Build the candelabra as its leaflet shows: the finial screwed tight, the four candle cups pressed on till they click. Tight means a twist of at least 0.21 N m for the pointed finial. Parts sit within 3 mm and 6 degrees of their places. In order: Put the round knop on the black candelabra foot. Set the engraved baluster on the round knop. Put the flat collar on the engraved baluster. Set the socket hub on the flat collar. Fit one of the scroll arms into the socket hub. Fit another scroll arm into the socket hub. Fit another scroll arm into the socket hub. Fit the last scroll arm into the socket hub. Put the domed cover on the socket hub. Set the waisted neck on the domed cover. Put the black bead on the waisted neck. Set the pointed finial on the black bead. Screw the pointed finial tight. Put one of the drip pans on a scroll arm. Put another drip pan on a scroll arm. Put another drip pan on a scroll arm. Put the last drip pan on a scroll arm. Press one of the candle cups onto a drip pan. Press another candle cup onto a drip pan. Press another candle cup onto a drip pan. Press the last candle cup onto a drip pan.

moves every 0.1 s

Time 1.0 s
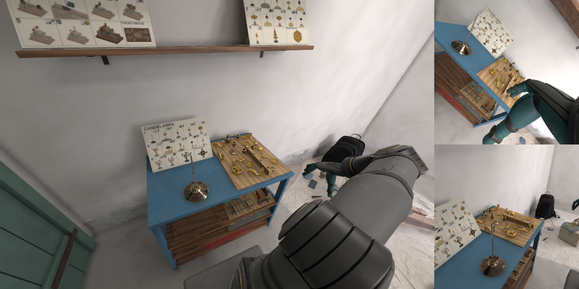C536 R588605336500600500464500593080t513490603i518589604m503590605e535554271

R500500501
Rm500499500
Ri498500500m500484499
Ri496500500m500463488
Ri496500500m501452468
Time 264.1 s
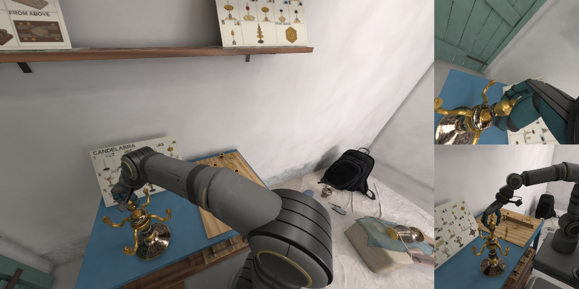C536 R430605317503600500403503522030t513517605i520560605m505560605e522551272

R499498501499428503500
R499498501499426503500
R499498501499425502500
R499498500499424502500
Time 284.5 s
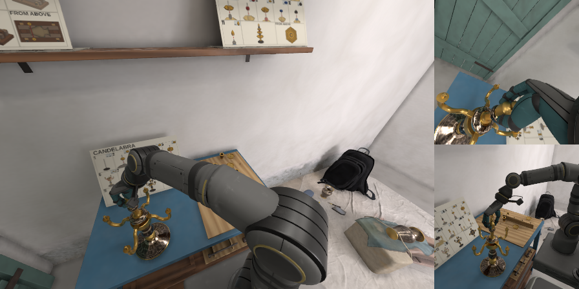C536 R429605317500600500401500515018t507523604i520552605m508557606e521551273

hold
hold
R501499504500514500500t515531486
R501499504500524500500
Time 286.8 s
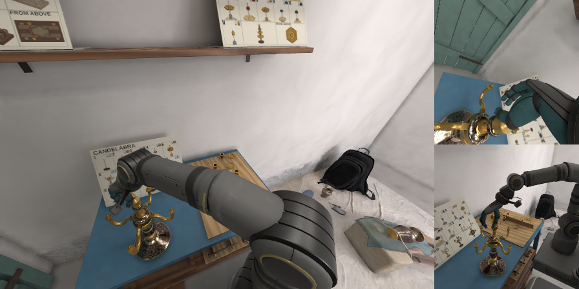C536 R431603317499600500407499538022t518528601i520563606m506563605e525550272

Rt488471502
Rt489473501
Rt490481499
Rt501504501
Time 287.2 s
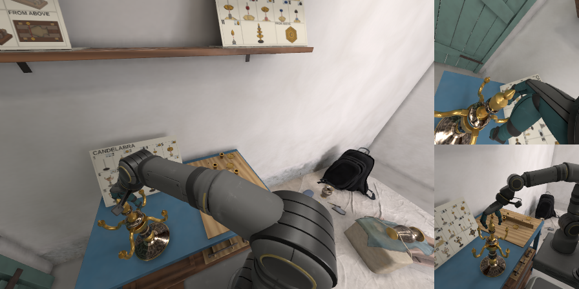C536 R429605317500600500407500538051t507500603i520564605m506564605e522551272

Rt505513501
Rt506515501
Rt504510500
hold
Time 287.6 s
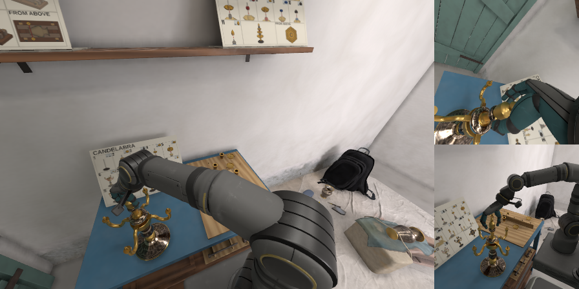C536 R429605317500600500407500538039t511513605i520564605m506564605e522551272

hold
hold
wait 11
R502499502500497500500i500499500
R503499503500491500500t501508499i500495499m499496499
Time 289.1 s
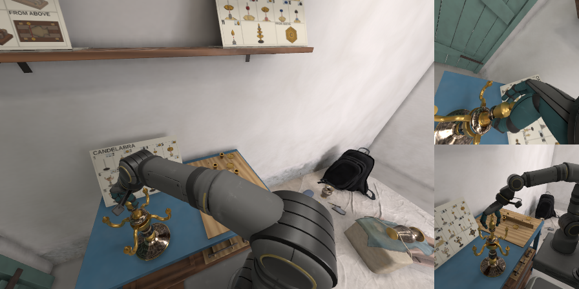C536 R429605317500600500407500537036t512515604i520564605m506564605e522551272

R504499503500475500500t500501500i500498500m500498500
R503500502500458500500t501507499i500496499m500496499
R502500501500445500500t500499500i500501500m500500501
R500499501500442501500
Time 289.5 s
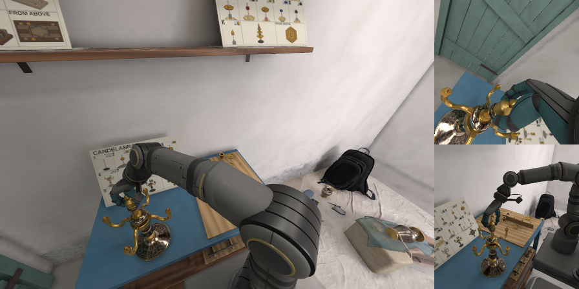C536 R430605317501600500400501496029t513519604i520561605m506561605e519552275

R499499501500455501500
hold
R501499501500488501500
hold
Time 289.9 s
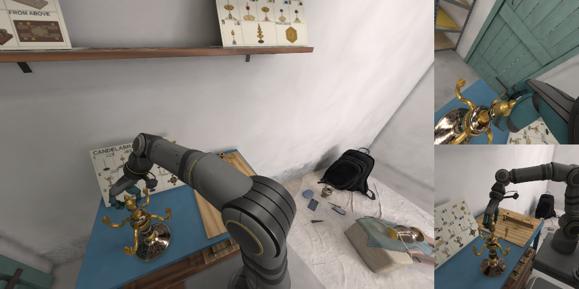C536 R429605317500600500406500466031t513518604i520562605m505561605e513553280

hold
hold
Rt500502501i500499501m500497500
R500500500t500507501i500493501m500495500
Rt500510500i500489500m500494500
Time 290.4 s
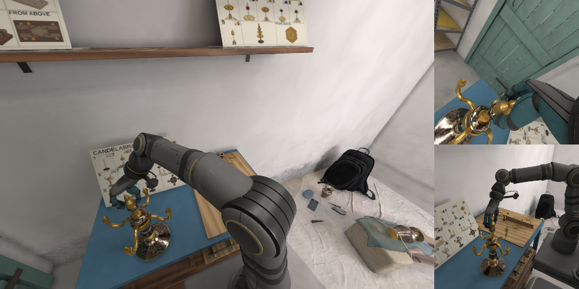C536 R429605317500600500406500465025t513521605i520559606m505558606e513553280

Rt500506500i500494500m500494500
Rt500502499m500499499
Rt501514496i499493498m500494498
R501500501t503526490i498487495m500489495
Rt504534485i498483493m499485493
R501499501500502500500i498484494
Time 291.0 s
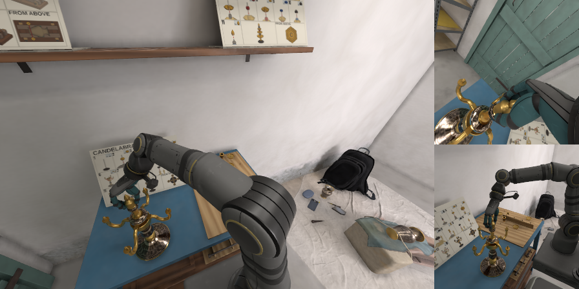C536 R429605317500600500406500465020t513523604i520555605m505556605e513553280

R500499501500512500500t503532486i498483494
R500499501500525500500
R500499501500535500500
R500499501500538500500
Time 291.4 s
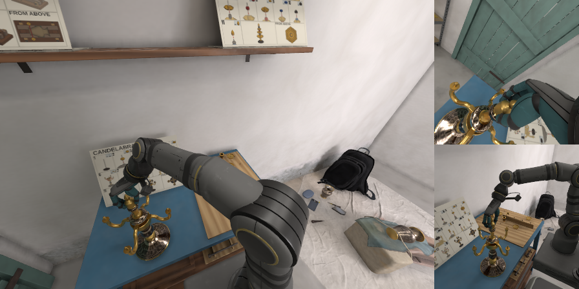C536 R429605317500600500401500489019t509524604i521554605m505556605e516552277

R500499502500530501500
R500499502t509531486m500485494
hold
Rt513531486m500484493
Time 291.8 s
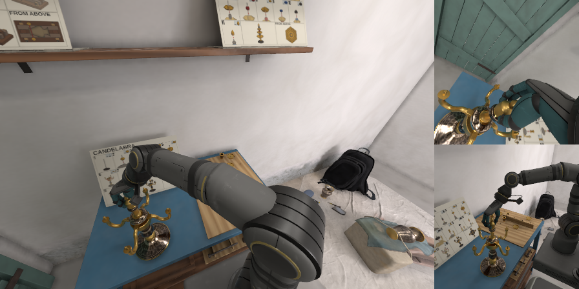C536 R429605317500600500400500509018t506524604i522553605m506557605e520552274

hold
Rt514531486
R500499502500502500500
R500499502500513500500t515532486
R500499502500525500500
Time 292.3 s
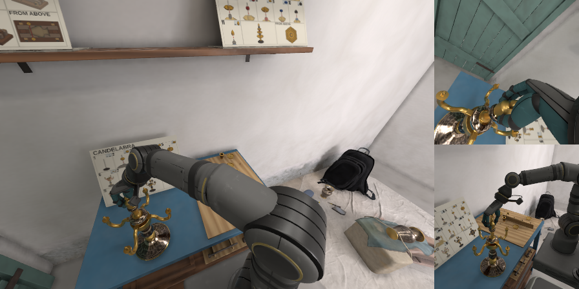C536 R429605317500600500401500514018t507524604i522553605m507557605e521551274

R500499502500536500500t516532485i495485494m497483493
R500499502500539500500
R500499502500531501500
Rt518532485m500485493
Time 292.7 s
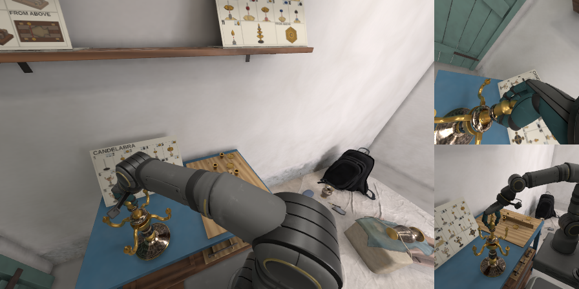C536 R429606317500600500412500548018t508524604i520555605m504555605e523551271

R500499502500509501500
R500499502
hold
R500499501
R500499500500502500500t516533484i498482493m499487494
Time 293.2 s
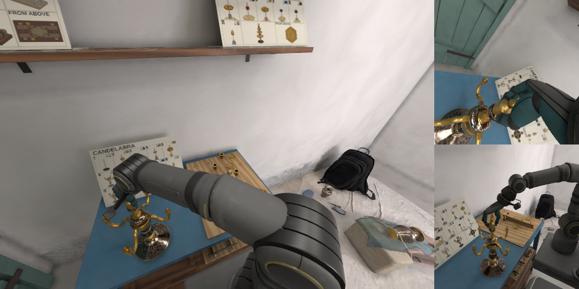C536 R429605317500600500414500552019t510523604i519555605m505554604e523551270

R500499500499509500500
R500499500499518500500
R499499499499525500500
R499499499500527500500t516533484i496480493m500490496
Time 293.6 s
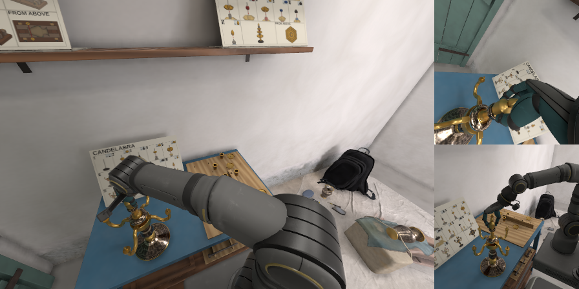C536 R430605318500600500422500562017t510524604i522556605m504552604e522551270

R498499499500521500500
hold
Rt517530485i495479492m501494498
Rt515528487i495481492m501497499
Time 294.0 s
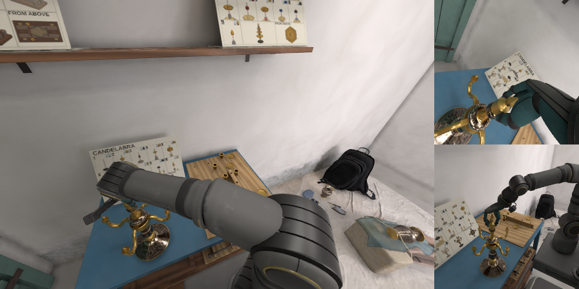C536 R430605318500600500434500575014t510525604i521556606m504549603e521551270

Rt515525489i496482494m501499500
Rt513524490
R499500501500500500500t511523490i499484494m500501500
Ri498483493
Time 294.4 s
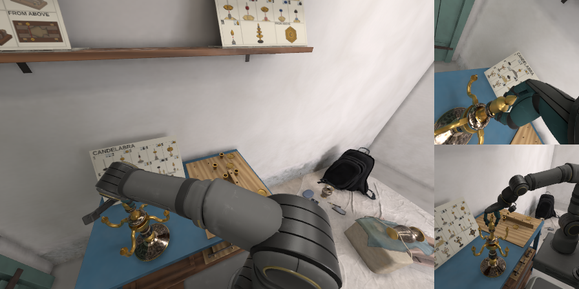C536 R430605318500600500435500576014t513525604i520556606m505548603e521551270

R499500500
Rt511523491i498484495m500497499
hold
hold
Rt506512497i499492498m500500499
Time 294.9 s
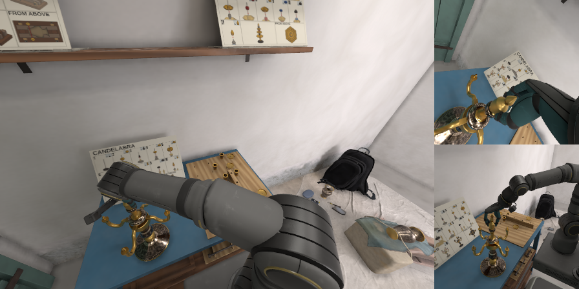C536 R430605318500600501434500576014t513525604i520556606m505547602e521551270

Rt500501500i500500499m500501501
Rt500499500i500501500m500503501
Ri500502500m500503501
Rt502499499i500503500m500504500
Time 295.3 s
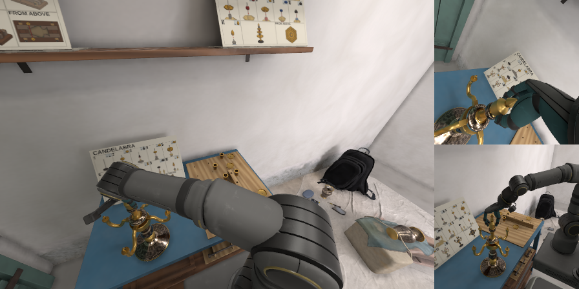C536 R430605318500600501435500576019t510521605i520557606m505549603e521551270

Ri500503500m500504500
Rt503493500i500508500m500512501
Rt504493500i500506500m500514502
Rt503493500i500503500m500510502
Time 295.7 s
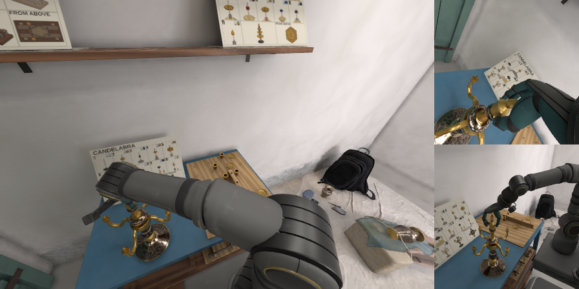C536 R430605318500600501434500575032t513516604i520563606m505559604e521551270

Rt500498500
Rt499501500
hold
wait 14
R500500499
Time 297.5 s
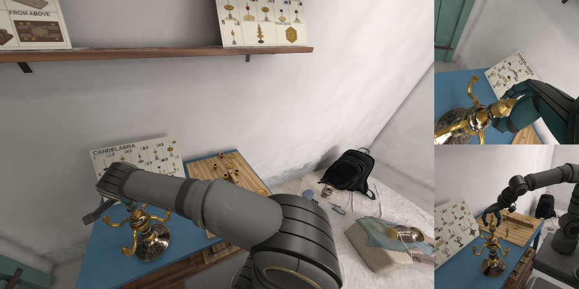C536 R430605318500600500434500575036t513515604i520563606m505564605e521551270

R499500497
R499500496
hold
hold
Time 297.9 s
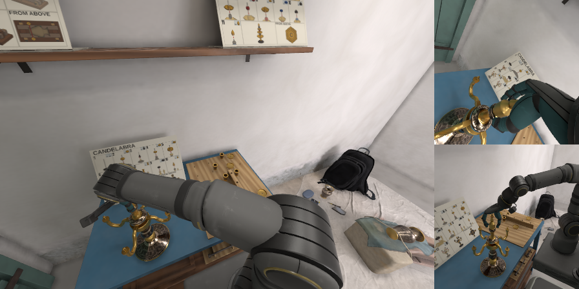C536 R429605317500600500434500576036t513515604i520563606m505564605e521551270

hold
R500499501
hold
Rt500502500i500498500m500498500
R501500501500497500500t500506499i500496499m500497499
R501500501500491501500t500502500i500498500m500498500
R501500501499475500500t500507499i500496499m500497499
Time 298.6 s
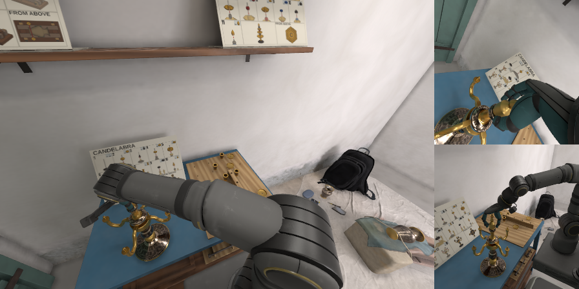C536 R429605317500600500432500574030t513518604i520561605m505561605e522551270

R501500500499458500500t500499501i500501501m500500501
R500499501499443500500i500501500
R500499501500436501500
R499498502500431502500t500498500
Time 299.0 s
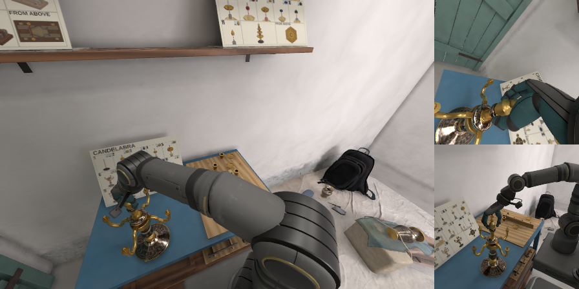C536 R430606316502600499406502533031t513518605i520561605m505561605e522551272

R499498501500429502500
R499498501499442502500
R500498501499463502500
R500499501
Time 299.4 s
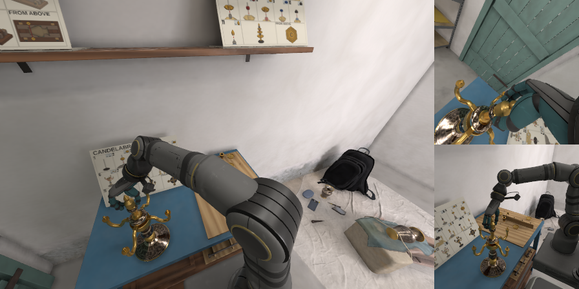C536 R429605316501600500404501470032t513517604i520561605m505561605e514553279

hold
R501500501
hold
Rt500501500i500499500m500498500
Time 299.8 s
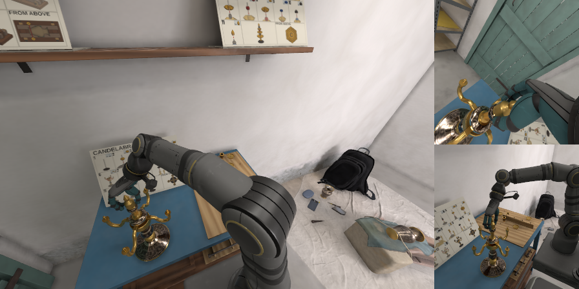C536 R429605316500600500406500466032t513517604i520561605m505561605e513553280

Rt500507500i500494500m500495500
Rt500511500i500490500m500495500
Rt500505500i500495500m500494500
Rt500499500i500497500m500494500
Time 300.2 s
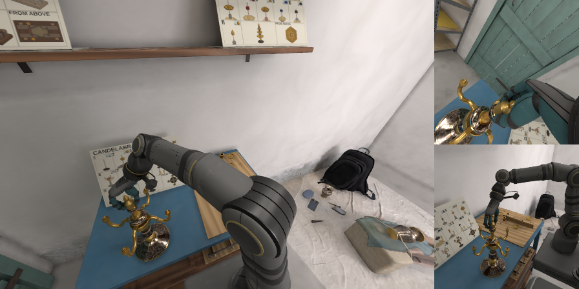C536 R429605316500600500406500466023t513521605i520556606m505557606e513553280

Rt500509497i499496498m500495498
Rt502522493i499490497m500491496
Rt503529489i498488496m500489494
Rt502524492i499490497m500490496
R500499501500509500500i498489497
